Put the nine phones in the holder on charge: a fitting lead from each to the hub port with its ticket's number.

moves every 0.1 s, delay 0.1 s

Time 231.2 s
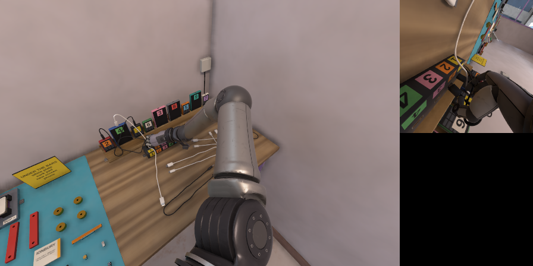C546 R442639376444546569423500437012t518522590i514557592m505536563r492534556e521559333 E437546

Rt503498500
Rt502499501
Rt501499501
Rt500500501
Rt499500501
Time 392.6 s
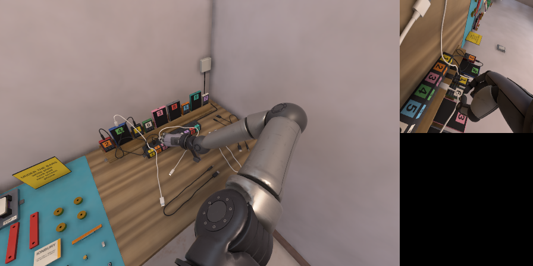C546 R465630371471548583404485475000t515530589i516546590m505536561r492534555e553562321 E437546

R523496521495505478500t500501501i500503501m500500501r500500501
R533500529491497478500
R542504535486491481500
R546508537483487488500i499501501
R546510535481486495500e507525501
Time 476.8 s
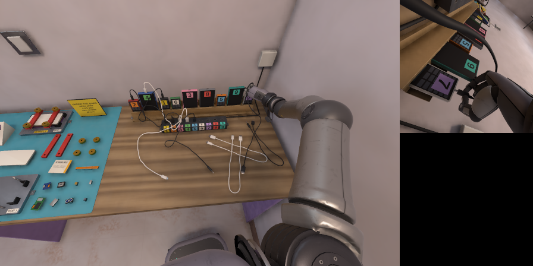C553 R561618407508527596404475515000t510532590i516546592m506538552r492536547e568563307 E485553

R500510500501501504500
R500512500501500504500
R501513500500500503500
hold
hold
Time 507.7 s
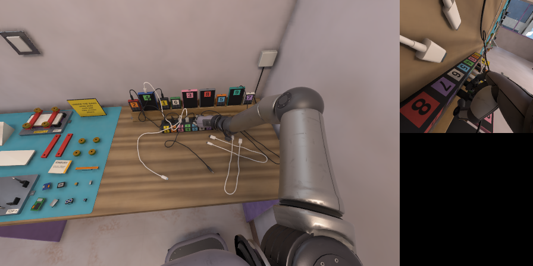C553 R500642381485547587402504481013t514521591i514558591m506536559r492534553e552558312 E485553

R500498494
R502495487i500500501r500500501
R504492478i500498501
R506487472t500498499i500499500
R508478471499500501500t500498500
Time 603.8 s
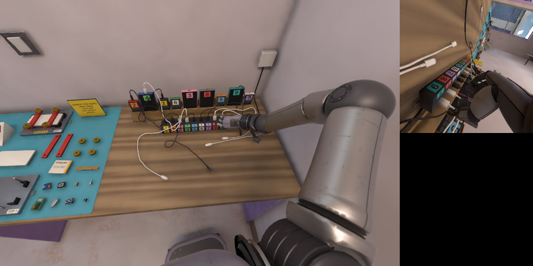C553 R526632371479557580403500474013t514522590i514557591m506536562r492534555e567545302 E485553

R540459525497508499500
R549463521498511503500
R549470520499511505500e512498493
R543476523500509504500e510505498
R530485525500506503500
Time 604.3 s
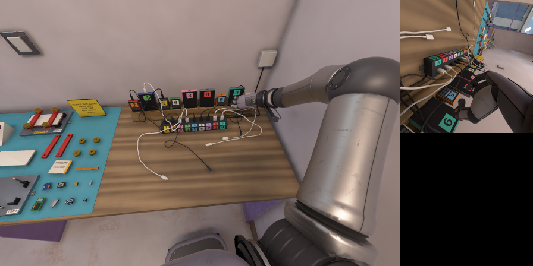C553 R544615382487562578402502482013t514522590i514557591m506536562r492534555e565536300 E485553

R517492524
R506497516
R501498508
hold
hold
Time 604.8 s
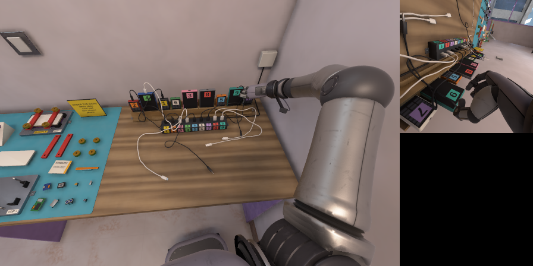C553 R551612390488562578401500485013t514522590i514557591m506536562r492534555e564541302 E485553

hold
R499503506
R498506514t500502500i500498500
R498509519499500499500
R498509520t500503499i500497499
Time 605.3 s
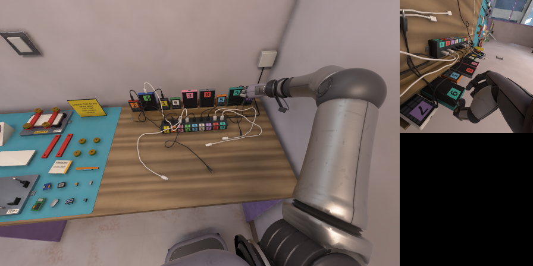C553 R551613392488562578401500485012t514522590i514557591m506536562r492534555e563543304 E485553

R498508517t500499500i500500501
R498507514t500500501
R498507512500501500500t500499501i500501501
R498507510
R498504507
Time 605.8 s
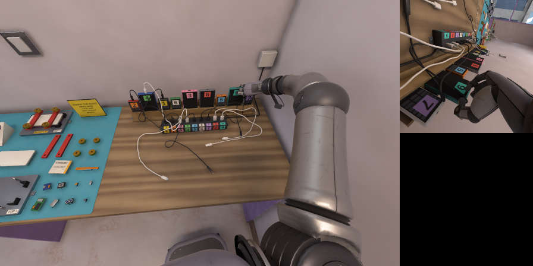C553 R550617400489563577401500486011t514523591i515556592m506536562r492534555e559555309 E485553

hold
hold
Rt500504500i500495500
R500499498t500505500
Ri501495500
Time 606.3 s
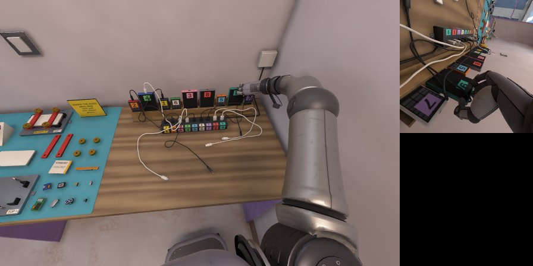C553 R550618402489563577401500486008t514525591i515553592m506536562r492534555e558557310 E485553

Ri501494500
Ri501495500
Rt500501500i500495500
Rt500503500i500495499
R499499499t500504500
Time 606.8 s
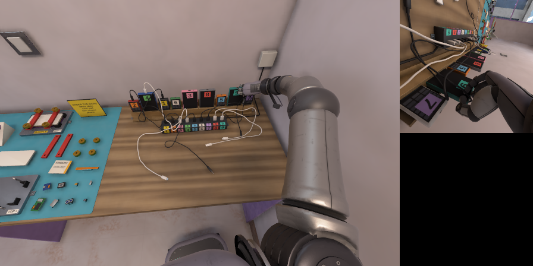C553 R550618402489563577401500486001t514528591i516546592m506536562r492534555e558557309 E485553

Rt501505500i501495499
Rt501505500i501496499
Rt500505500i501496499
Rt500502498i500497498
Rt501506496i501493496m500500499r500500499
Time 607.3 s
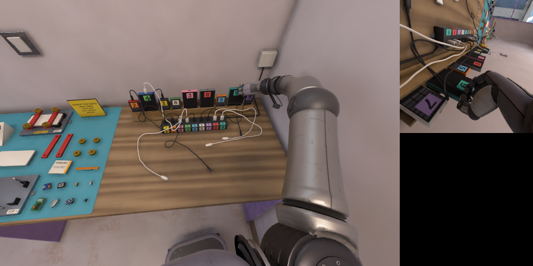C553 R550618402489563577401500486000t514532592i516543593m506536562r492534555e558557309 E485553

Rt502510494i502490493m500500497r500500497
R499498499t501511494i502490493
R499493499t501510495m500500497r500500498
R499488498m500500497r500500498
R498485498502500500500r500500498
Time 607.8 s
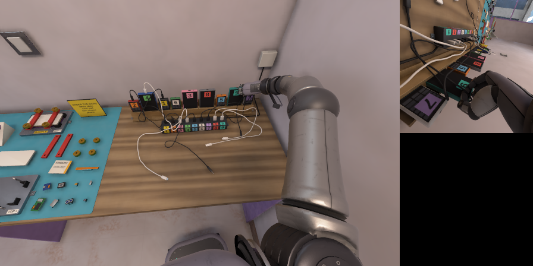C553 R550618402490563577401500486000t515534590i517541591m506536558r492534552e558556309 E485553

R498484498503500501500m500500497r500500498
R498489498503500501500r500500498
Rm500500498r500500498
Rm500501498r500501498
hold
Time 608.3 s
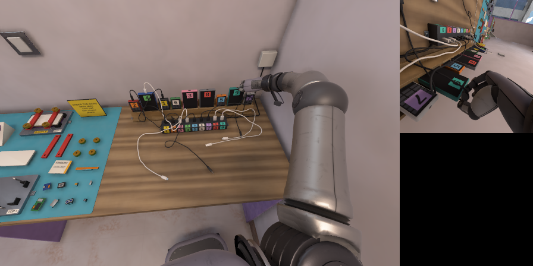C553 R550613402489560579401500486000t515534590i517541591m506537555r492534549e559552308 E485553

hold
Rr500501499
R499497499m500500499
R499488501502500500500
R497477503504500500500r500501499
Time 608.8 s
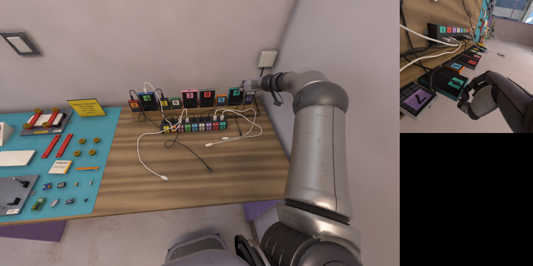C553 R550613402489560579401500486000t515534590i517541591m506538553r492535547e559552308 E485553

R495469505506500500500
R493465506506500501500
R492464506507500501500
R491464505507500501500e503486495
R490465503507500501500
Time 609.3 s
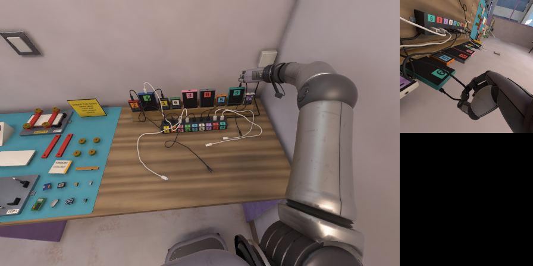C553 R548599405488553584401500486000t515534590i517541591m506537552r492536546e558545306 E485553

R489467501506500501500
R486469499505500501500
R484473498504500500500
R487481498
hold
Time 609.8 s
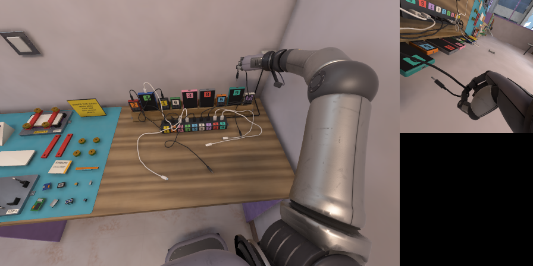C553 R542586406488546588401500486000t515534590i517541591m506537552r492536546e558537303 E485553

hold
hold
hold
hold
hold
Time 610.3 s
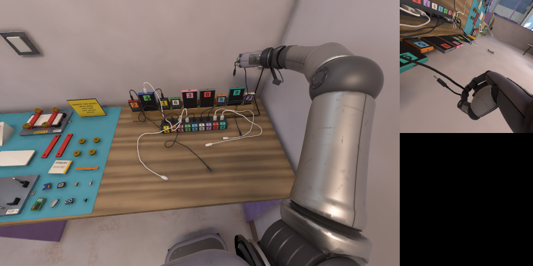C553 R541584406488545588401500486000t515534590i517541591m506537552r492536546e557537303 E485553

hold
hold
R490496499
R479491499
R463486498
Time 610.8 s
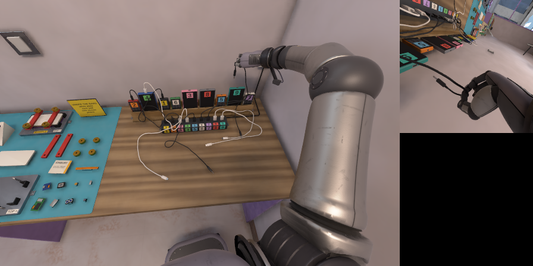C553 R540584406488546588401500486000t515534590i517541591m506537552r492536546e556536303 E485553

R452483497
R445482496500499500500
R443484495
R442487492500498500500e478487495
R442489489499498500500e479487495
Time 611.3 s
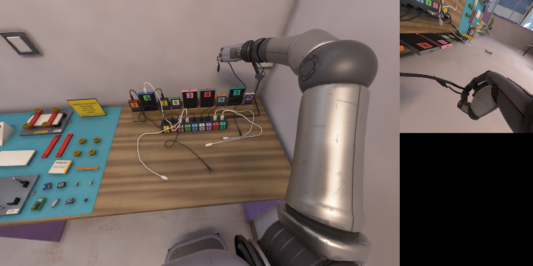C553 R519577405487546588401500485000t515534590i517541591m506537552r492536546e546529301 E485553

R443491484499497500500e480487494
R443493480498495500500e479488493
R445495475497491499500
R447497471496488499500
R450499467495484499500
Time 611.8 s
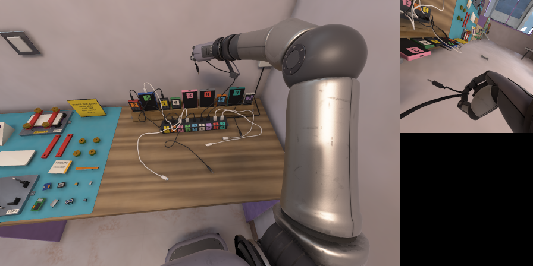C553 R494575397481548585403500478000t514534590i517541591m506537552r492536546e537524298 E485553

R452502464495482498500
R456504461494482498500
R460507460494482497500
R464510459494482497500
R468512459495481497500e490499498
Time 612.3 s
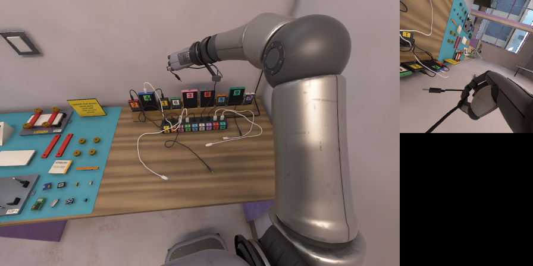C553 R473577381461556573412500453000t514534590i517541591m506537552r492536546e529521296 E485553

R473515459494480496500e492501499
R476517459494480496500
R479519458494480495500
R481520458495480495500
R484522458495480494500
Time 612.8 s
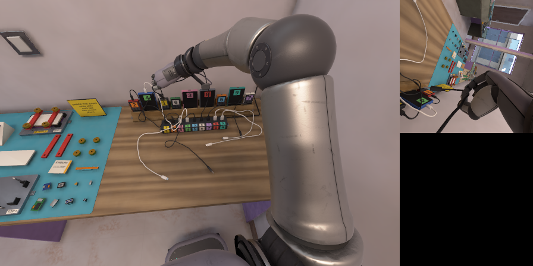C553 R462584362446564554429500429000t514534590i517541591m506537552r492536546e524522295 E485553

R486524459496480494500
R488526460496479494500
R490528462496479494500
R492532464496480494500
R494536468497481494500
